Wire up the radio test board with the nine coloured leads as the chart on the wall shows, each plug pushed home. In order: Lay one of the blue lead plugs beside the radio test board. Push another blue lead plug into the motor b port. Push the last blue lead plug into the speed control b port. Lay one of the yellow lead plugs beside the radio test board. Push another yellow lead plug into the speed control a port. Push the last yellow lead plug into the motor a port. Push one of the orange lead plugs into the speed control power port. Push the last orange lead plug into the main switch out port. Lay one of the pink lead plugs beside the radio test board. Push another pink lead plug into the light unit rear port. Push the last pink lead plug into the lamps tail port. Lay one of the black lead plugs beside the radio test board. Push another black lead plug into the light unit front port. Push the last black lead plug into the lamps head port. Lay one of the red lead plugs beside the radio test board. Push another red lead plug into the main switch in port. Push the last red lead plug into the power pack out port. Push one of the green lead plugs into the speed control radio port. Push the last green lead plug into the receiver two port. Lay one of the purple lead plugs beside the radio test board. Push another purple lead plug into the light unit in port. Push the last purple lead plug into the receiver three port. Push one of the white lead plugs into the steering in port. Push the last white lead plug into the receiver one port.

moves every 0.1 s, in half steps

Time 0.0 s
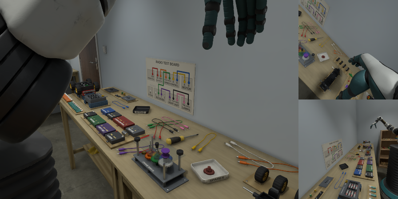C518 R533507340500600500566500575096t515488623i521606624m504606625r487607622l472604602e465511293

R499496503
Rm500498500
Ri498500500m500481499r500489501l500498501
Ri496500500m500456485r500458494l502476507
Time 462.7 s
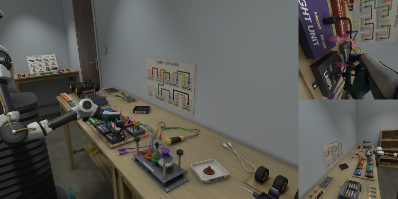C518 R460623480555574461563495578000t515535607i524555608m507545562r490544556l478542550e353600438

hold
R498496501
hold
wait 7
R502498499
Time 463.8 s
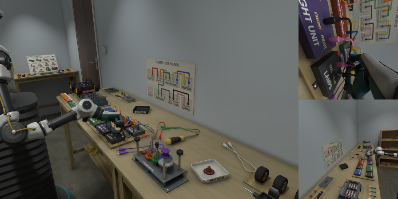C518 R460623480555574461563495578000t515535607i524555608m507545562r490544556l478542550e353600439

R504500500
hold
hold
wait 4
R499498503
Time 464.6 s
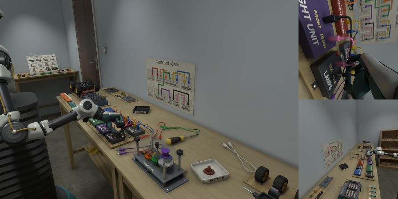C518 R461623479555574461563495578000t515535607i524555608m507545562r490544556l478542550e353600439

hold
hold
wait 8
R503498501
R504500500
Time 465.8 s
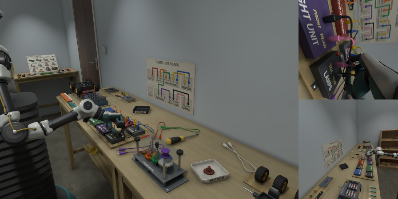C518 R461623480555574461563495578000t515535607i524555608m507545562r490544556l478542550e353600439

hold
R500500500
hold
hold
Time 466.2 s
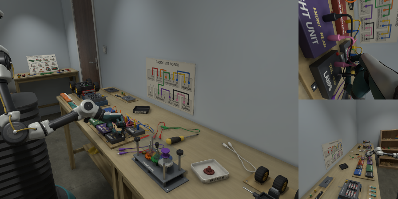C518 R462624479555574461563495578000t515535607i524555608m507545562r490544556l478542550e354600439

hold
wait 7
R503498501
R504500500
hold
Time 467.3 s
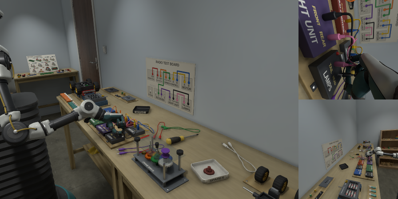C518 R462624479555574461563495578000t515536607i524555608m507545562r490544556l478542550e354600440

hold
hold
R502498499
R504498498
hold
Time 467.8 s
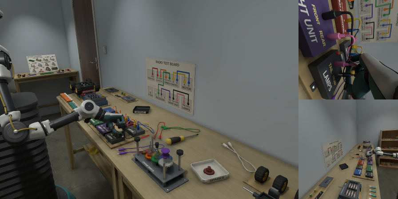C518 R463624479555574461563495578000t515536606i524555608m507545562r490544556l478542550e354600440

R498500501
R495502503
R490500503
R488500503t504515491i497487492
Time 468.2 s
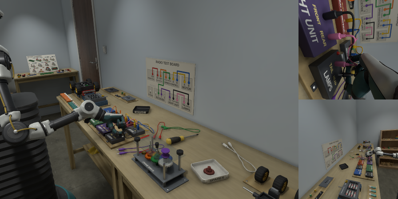C518 R462625479555574461563495578000t515536606i524555608m507545562r490544556l478542550e354600440

R490498503t504514492
R490496503498500496500t504512493i498489493
R488492503496500491500t505514492i500487492
R488492503493500490500t506517491i502484490
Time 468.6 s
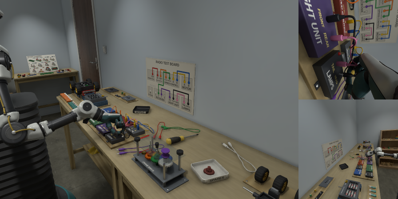C518 R461624479557572460563494578000t514536606i520556608m507545562r490544556l478542550e352601439

R488492503493500490500t506519488i503482488
R488492503493500490500t505517490i501484490
R488492503493500490500t506519488i504482488
R489494505493500490500t506522486i504480486
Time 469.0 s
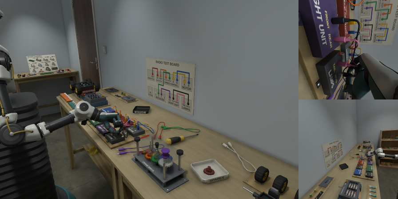C518 R459623479561566456562494578000t515535606i519556608m507545562r490544556l478542550e348602440

R487496504493500490500t505518489i503483489r500500499
R488496503493500490500t504513493i503487493m500501499
R490496503494500492500
Rm500500501
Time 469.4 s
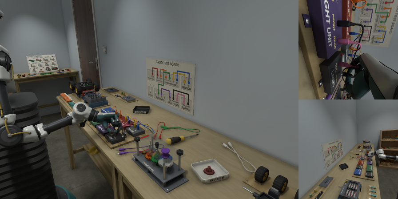C518 R457622480565560454562493578001t516535607i518556608m507546562r490543555l478542550e345604442

R496498502m500499501
R498498501499500498500
hold
hold
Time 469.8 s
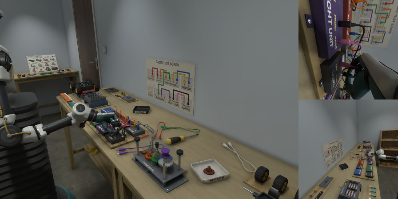C518 R457622480566559453562493578000t516535607i518556608m507545563r490543555l478542550e344604442

hold
R498492501
R500486500501500502500
R505482497505500506500r500500501
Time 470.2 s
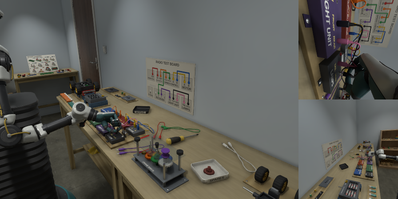C518 R457621480566560454562493578000t516535607i518556608m507545563r490543555l478542550e345604441

R510484497510500515500
R512486497513500518500
R512486497513500518500
R507490497508500512500
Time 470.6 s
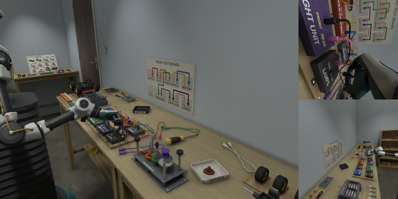C518 R459619479558570459563494578000t516535607i518556608m507545563r490543556l478542550e351600437

hold
R498496501501500502500
hold
hold
hold
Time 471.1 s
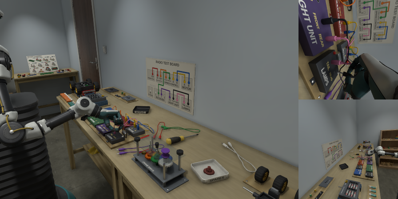C518 R459619479557572459563494578000t516535607i518556608m507545563r490543556l478542550e352599436

R500508500497498495500
R499518498497498493500
R499520498497500495500
R498510501498500496500
